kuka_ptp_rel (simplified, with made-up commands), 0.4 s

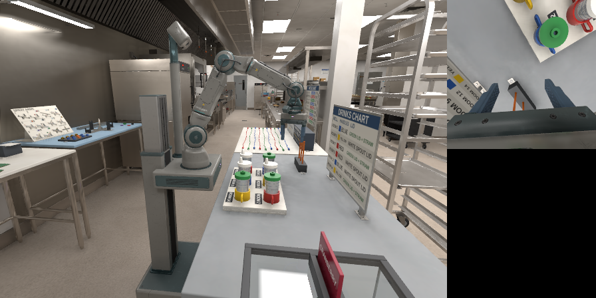R joints -18 20 -26 100 9 63 108, 539 -28 188, 0 0 -100, -87 49 0, 82. Torso joints 500. Base. Camera 340 -1120 422, -11 96 -26, 99 12 0

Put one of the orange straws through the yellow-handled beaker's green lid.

PTP_REL {A1 -4.20, A2 6.62, A3 2.60, A4 -11.56, A5 1.62, A6 5.00, A7 -5.62}
